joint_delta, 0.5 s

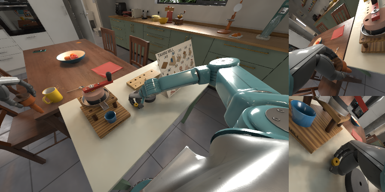R joints 87 61 -99 118 -139 52 -119, 509 -232 15, 0 0 -100, 97 25 1, 36, tips 14 22 124, 21 72 125, 4 74 125. L joints 92 31 -62 65 76 -71 -6, 681 197 193, 0 0 -100, -82 57 0, 46, tips 16 -14 124, 21 -74 125, 4 -75 125. Torso joints 238. Base. Camera 163 -47 494, 57 -41 -71, -59 -81 0

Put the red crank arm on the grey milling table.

R533508515522545530482505t501496500i500503500m500502500 L500500500500500500500485t501472494i499517496m500510497
